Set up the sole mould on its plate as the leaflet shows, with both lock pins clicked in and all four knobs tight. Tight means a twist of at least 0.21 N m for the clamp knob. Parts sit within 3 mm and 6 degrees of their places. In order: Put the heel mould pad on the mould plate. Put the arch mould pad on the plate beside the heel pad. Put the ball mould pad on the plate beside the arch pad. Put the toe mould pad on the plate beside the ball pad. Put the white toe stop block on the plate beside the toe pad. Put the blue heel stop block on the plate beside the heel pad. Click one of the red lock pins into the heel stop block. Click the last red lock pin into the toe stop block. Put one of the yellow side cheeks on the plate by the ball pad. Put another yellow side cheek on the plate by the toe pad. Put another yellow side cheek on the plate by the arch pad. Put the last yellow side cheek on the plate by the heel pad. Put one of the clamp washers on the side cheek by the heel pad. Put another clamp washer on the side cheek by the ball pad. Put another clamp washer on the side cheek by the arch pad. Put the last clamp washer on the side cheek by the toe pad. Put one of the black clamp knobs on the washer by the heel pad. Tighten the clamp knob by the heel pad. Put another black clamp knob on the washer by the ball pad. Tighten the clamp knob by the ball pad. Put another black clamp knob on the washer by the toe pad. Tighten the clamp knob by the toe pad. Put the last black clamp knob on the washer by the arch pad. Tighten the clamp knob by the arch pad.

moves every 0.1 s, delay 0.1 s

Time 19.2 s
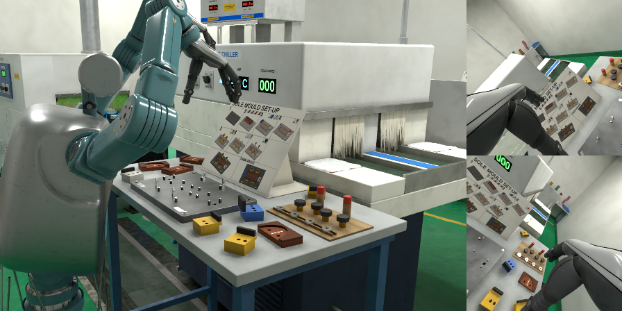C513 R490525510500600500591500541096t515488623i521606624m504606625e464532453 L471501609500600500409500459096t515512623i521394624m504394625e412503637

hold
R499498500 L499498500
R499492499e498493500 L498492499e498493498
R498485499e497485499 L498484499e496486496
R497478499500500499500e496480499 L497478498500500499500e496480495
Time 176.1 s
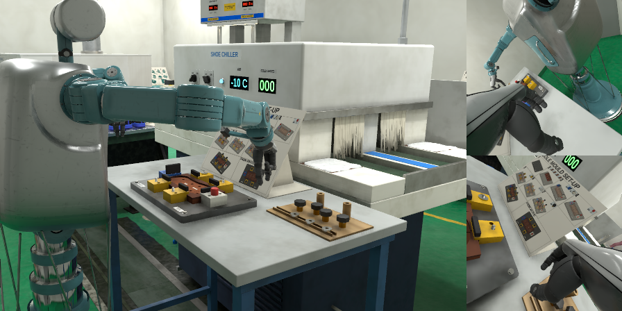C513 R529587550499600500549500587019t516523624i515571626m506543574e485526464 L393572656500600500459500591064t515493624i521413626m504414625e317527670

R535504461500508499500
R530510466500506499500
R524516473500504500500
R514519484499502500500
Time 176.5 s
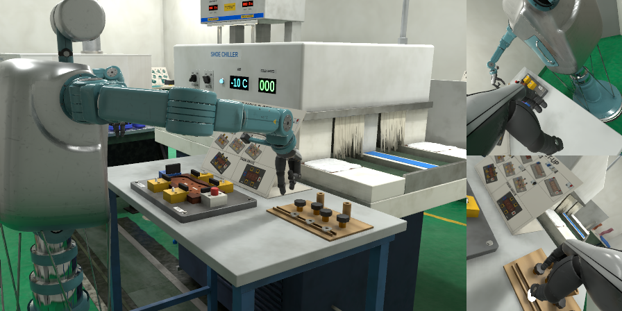C513 R543590535500600501558500582019t516523624i515571626m506543574e483528461 L393572656500600500459500591064t515493624i521413626m504414625e317527670

R506517494
R501510499
R500504500
hold
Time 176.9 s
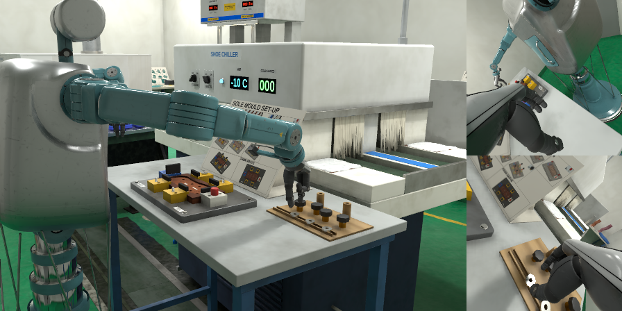C513 R545596532500600500558500581019t516523624i515571626m506543574e484530462 L393572656500600500459500591064t515493624i521413626m504414625e317527670

hold
R499503501
R499507501
R499512501
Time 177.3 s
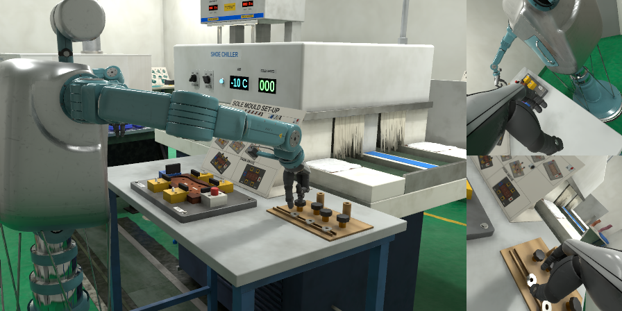C513 R545597532500600500558500581019t516523624i515571626m506543574e484530462 L393572656500600500459500591064t515493624i521413626m504414625e317527670

R500514500
R500514500
R500512500t500502500i500497500
R500509500t500507500i500491500
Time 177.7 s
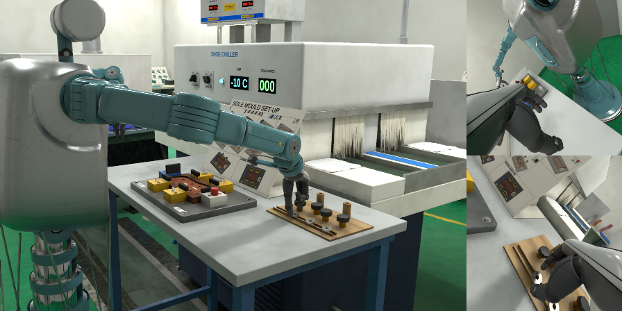C513 R545603532500600500558500581019t516523624i515571626m506543574e485532463 L393572656500600500459500591064t515493624i521413626m504414625e317527670

R500506500t500501500i500498499
Rt500505499i500494498m500501498
R500501500t500502500i500496500m500501500
Ri500498501
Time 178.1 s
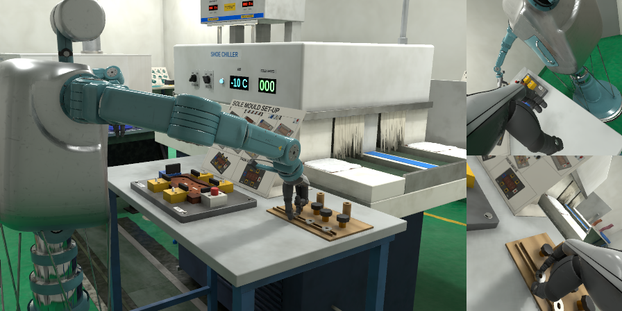C513 R545604532500600500558500581011t516527624i516564625m506544573e485532464 L393572656500600500459500591064t515493624i521413626m504414625e317527670

Rt500502501i500503501m500500501
Rt500501500i500499499
Rt500504499i501495498m500500497
R500499500t500506498i501492498
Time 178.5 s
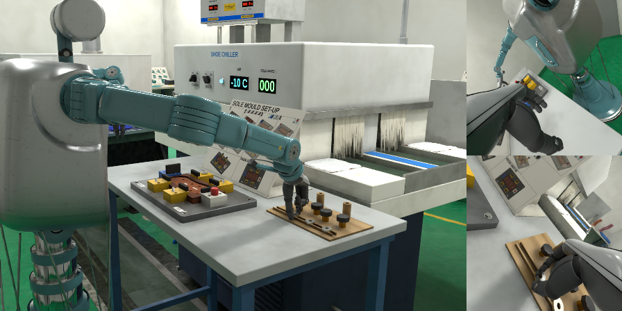C513 R545604532500600500558500581010t516528624i516564625m506544574e485532464 L393572656500600500459500591064t515493624i521413626m504414625e317527670

R500490500m500500497
R499479500m500500497
R496467504500499500500i500495499m500500497e497488495
R491461510500498500500m500500497
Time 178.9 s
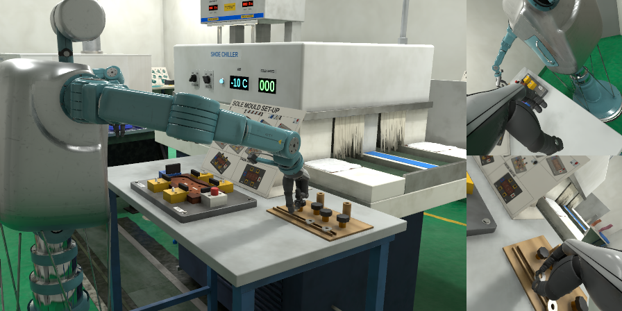C513 R544596533500600500558500581009t516529624i516563625m506544569e484529462 L393572656500600500459500591064t515493624i521413626m504414625e317527670

R479469521500494500500m500500497
R468482531500489500500
R463492537500487500500m500500497
R461497539500487501500
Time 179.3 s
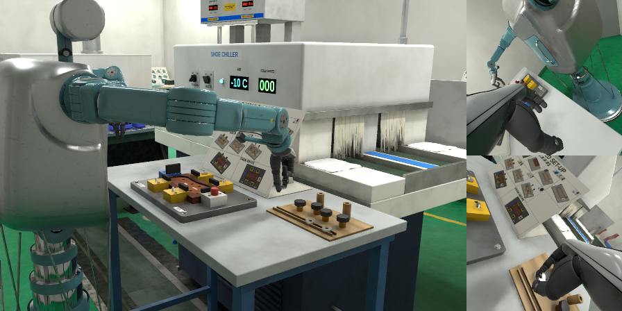C513 R532587544501600500547500588009t516529624i515563625m507544566e484527463 L393572656500600500459500591064t515493624i521413626m504414625e317526670

R460500539500487501500e509497513
R460500539500487500500e511496517
R461499539500487500500e512497520
R461500539500486501500e513499524
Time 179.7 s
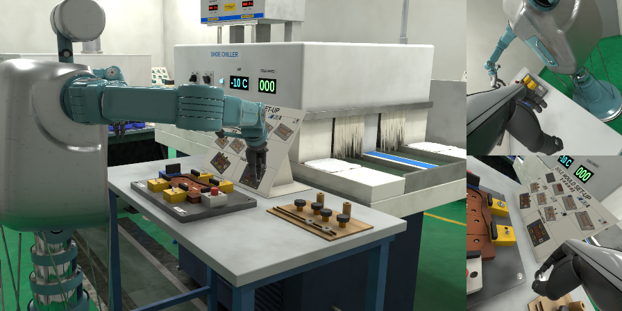C513 R515587560501600499529500596009t516529624i515563625m507544565e489526469 L393572656500600500459500591064t515493624i521413626m504414625e317527670

R461501539501486501500e513499527
R462502538501488500500
R467502532500491500500
R474503525500494500500
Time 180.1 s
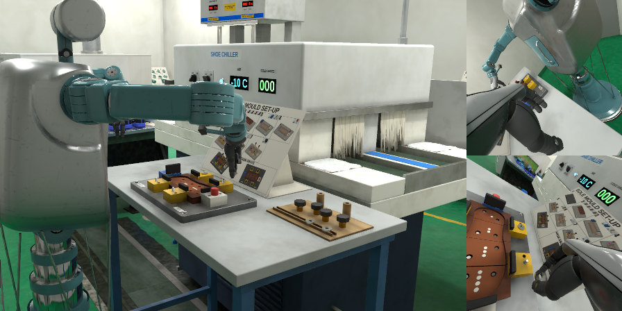C513 R499588576500600499512501599009t516529624i515563625m507544565e493526481 L393572656500600500459500591064t515493624i521413626m504414625e317527670

R485506515
R492508507
R497507502
R499505501
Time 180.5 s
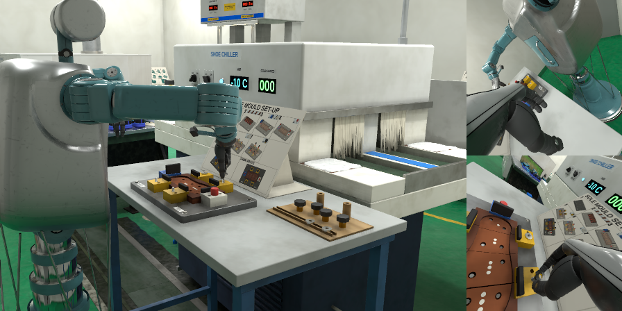C513 R495590580500600500510500599009t516529624i515563625m507544565e495527485 L393572656500600500459500591064t515493624i521413626m504414625e317527670

hold
hold
hold
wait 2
R501502500
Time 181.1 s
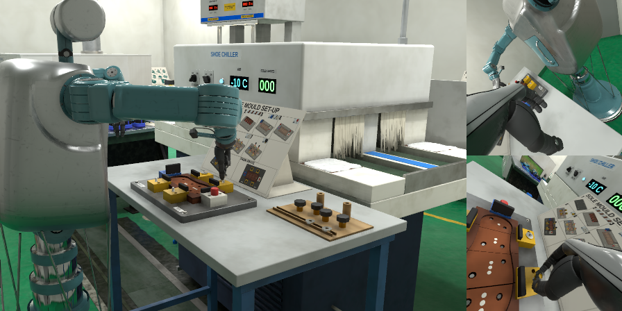C513 R495591580500600500510500599009t516529624i515563625m507544565e495527485 L393572656500600500459500591064t515493624i521413626m504414625e317527670

R501504499
R500505499
R500504500
R500504500
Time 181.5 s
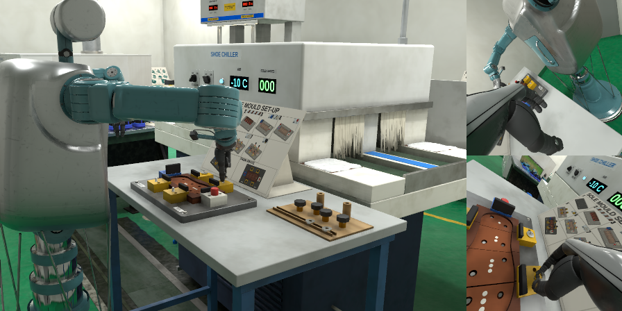C513 R495593580500600500510500599009t516529624i515563625m507544565e495528485 L393572656500600500459500591064t515493624i521413626m504414625e317527670

R500504500
R500504500
R500504500
hold
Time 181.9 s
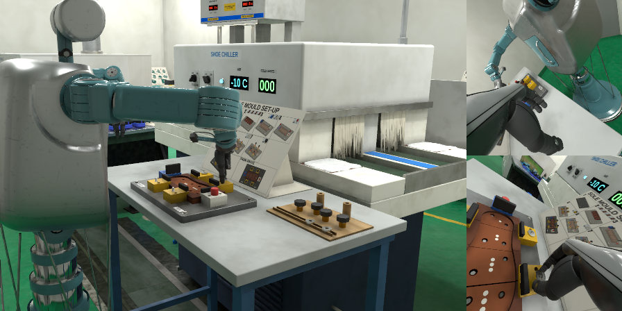C513 R495594580500600500510500599009t516529624i515563625m507544565e495529485 L393572656500600500459500591064t515493624i521413626m504414625e317527670

hold
Rt500504500i501496499
Rt500501500i500498500
Rt500499500i500501500
Ri500502500
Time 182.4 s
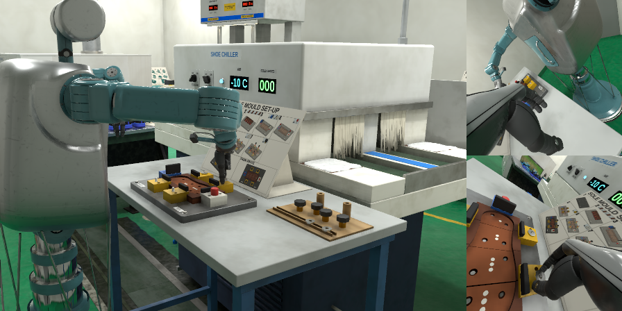C513 R495594580500600500510500599010t515529624i515564625m507544565e495529485 L393572656500600500459500591064t515493624i521413626m504414625e317527670

Rt500498500i500502500
Rt500497500i500503500
Rt500495500i500505500
R500501500t500496500i500505500
